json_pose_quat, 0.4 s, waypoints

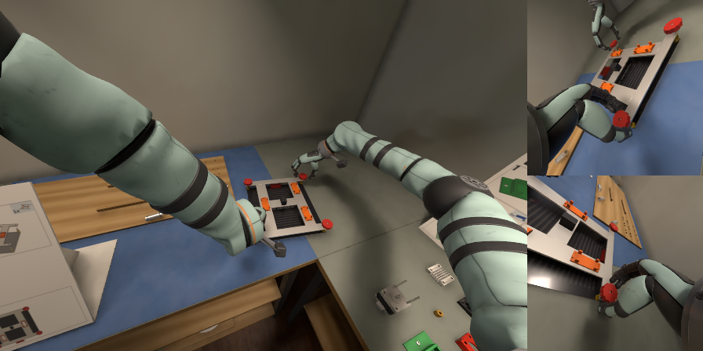R 642 -290 48, 0 -1 -100, 45 89 -1, 39, tips 13 13 105, 20 65 105, 5 65 105. L 439 -76 50, 0 -1 -100, -92 40 0, 39, tips 13 -14 104, 20 -65 105, 5 -65 106. Base. Head -12 30. Camera 190 -23 483, 73 -18 -66, -20 -98 4
{"right": {"position": [0.642, -0.290, 0.048], "rotation": [0.001, 0.233, 0.972, -0.003], "gripper": 0.039, "thumb": [0.013, 0.013, 0.105], "index": [0.020, 0.065, 0.105], "middle": [0.005, 0.065, 0.105]}, "left": {"position": [0.439, -0.076, 0.050], "rotation": [0.004, 0.548, -0.837, 0.005], "gripper": 0.039, "thumb": [0.013, -0.014, 0.104], "index": [0.020, -0.065, 0.105], "middle": [0.005, -0.065, 0.106]}, "base": [0.000, 0.000, 0.000], "head": [-0.211, 0.523]}

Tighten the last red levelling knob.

{"right": {"position": [0.642, -0.288, 0.047], "rotation": [0.001, 0.082, 0.997, 0.002]}, "left": {"position": [0.437, -0.073, 0.049], "rotation": [0.000, 0.669, -0.743, 0.000], "index": [0.020, -0.064, 0.105]}}
